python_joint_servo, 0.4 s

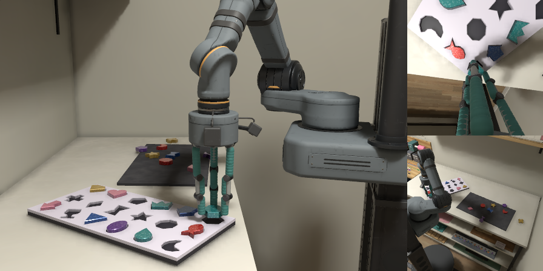R joints 33 -108 35 106 -12 46 -10, 286 267 870, 0 -1 -100, 95 -30 0, 39. Torso joints 731. Base. Camera 73 1086 1197, 27 -94 -20, -96 -28 0
arm.servo_j([0.582, -1.890, 0.609, 1.845, -0.213, 0.811, -0.171])
arm.gripper.move(0.039)
torso.move(0.731)
base.move(0.000, 0.000, 0.000)

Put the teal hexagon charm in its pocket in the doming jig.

arm.servo_j([0.596, -1.900, 0.623, 1.856, -0.201, 0.768, -0.179])
arm.gripper.move(0.029)
